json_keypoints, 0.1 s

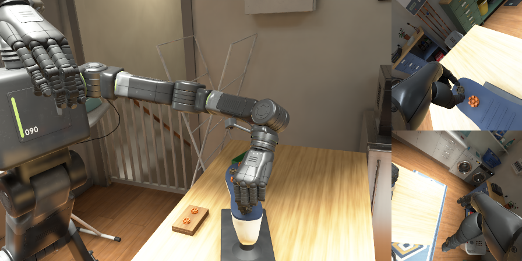R 440 -153 1359, 0 0 -100, 100 0 0, 96, tips 15 -12 123, 21 106 124, 4 106 125, -13 107 122, -28 104 102. L 591 180 1018, 1 0 -100, -7 100 0, 9, tips 15 -29 125, 15 -63 127, 7 -43 74, -10 -40 66, -22 -39 60. Base. Camera 949 -421 1480, -60 72 -35, 78 62 -6
{"right": {"points": [440.1, -153.0, 1478.9, 382.3, -153.1, 1358.8, 498.3, -153.2, 1359.0], "thumb": [15.0, -12.1, 123.1], "index": [21.1, 105.7, 124.2], "middle": [4.0, 106.3, 125.3], "ring": [-12.5, 106.7, 121.6], "little": [-28.1, 104.4, 102.2]}, "left": {"points": [589.5, 179.9, 1138.1, 589.6, 194.2, 1018.1, 591.8, 165.2, 1018.2], "thumb": [15.5, -29.0, 124.8], "index": [15.5, -63.1, 126.6], "middle": [6.7, -43.2, 74.1], "ring": [-9.9, -40.1, 66.0], "little": [-21.5, -39.0, 59.7]}, "base": [0.0, 0.0, 0.000]}

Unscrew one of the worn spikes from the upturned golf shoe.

{"right": {"points": [440.7, -153.1, 1478.7, 382.8, -153.3, 1358.7, 498.8, -153.4, 1358.8], "thumb": [14.9, -12.0, 123.1]}, "left": {"points": [590.2, 180.3, 1137.0, 589.9, 190.8, 1017.0, 591.7, 170.9, 1016.9], "thumb": [16.5, -44.0, 120.8], "index": [17.5, -49.1, 121.6], "middle": [6.7, -43.2, 71.1], "ring": [-9.9, -40.2, 63.0], "little": [-20.5, -39.0, 56.7]}}
